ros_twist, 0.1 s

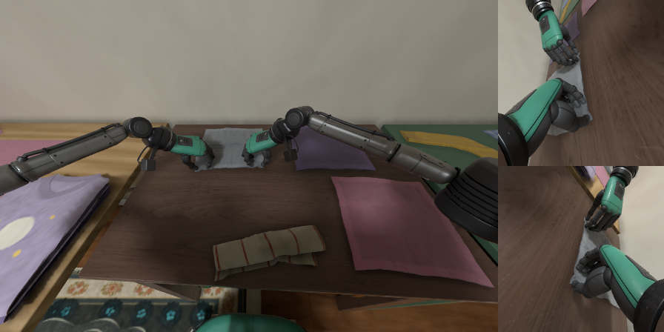R 607 -14 787, 18 0 -98, 9 100 2, 23, tips 15 27 124, 21 65 125, 4 65 125, -12 67 121, -28 67 109. L 588 177 787, 18 1 -98, -30 95 -4, 23, tips 14 -27 124, 21 -66 125, 4 -65 125, -13 -66 121, -28 -67 109. Base. Head 3 32. Camera 202 -19 1196, 69 6 -72, 5 -100 -3

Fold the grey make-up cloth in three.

right_twist: {linear: {x: 0.002, y: 0.015, z: -0.001}, angular: {x: 0.00, y: 0.00, z: 0.00}}
right_gripper: {position: 0.016}
right_thumb: {thumb_x: 0.000, thumb_y: 0.000, thumb_z: 0.000}
right_index: {index_x: 0.000, index_y: -0.014, index_z: -0.001}
right_middle: {middle_x: 0.000, middle_y: -0.012, middle_z: 0.000}
right_ring: {ring_x: 0.000, ring_y: -0.010, ring_z: 0.000}
right_little: {little_x: 0.000, little_y: 0.000, little_z: 0.000}
left_twist: {linear: {x: 0.004, y: -0.018, z: 0.004}, angular: {x: 0.00, y: 0.00, z: 0.00}}
left_gripper: {position: 0.014}
left_thumb: {thumb_x: 0.000, thumb_y: 0.000, thumb_z: 0.000}
left_index: {index_x: 0.000, index_y: 0.000, index_z: 0.000}
left_middle: {middle_x: 0.000, middle_y: 0.013, middle_z: 0.000}
left_ring: {ring_x: 0.000, ring_y: 0.010, ring_z: 0.000}
left_little: {little_x: -0.002, little_y: 0.012, little_z: 0.000}
cmd_vel: {linear: {x: 0.000, y: 0.000}, angular: {z: 0.00}}
head: {pan: 0.00, tilt: 0.00}
